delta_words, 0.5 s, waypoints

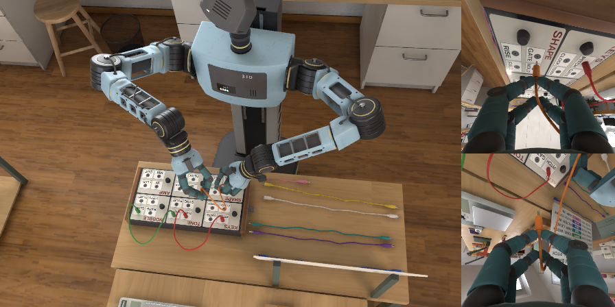R -165 1092 480, 32 74 -59, 89 -1 46, 1, tips 19 -7 131, 19 11 131, -19 6 130, -19 -5 130. L -124 1266 579, -62 78 -1, 3 1 -100, 1, tips 18 5 131, 19 -12 131, -19 -6 130, -19 5 130. Base. Camera 1383, -7 87 48, 100 8 0

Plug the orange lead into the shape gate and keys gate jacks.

R right 0 close 1t500509496i500486494m500489494r500511494 L down 5 near 1 tipright 4 close 1t500491496i500514494m500511494r500489494 B500500500
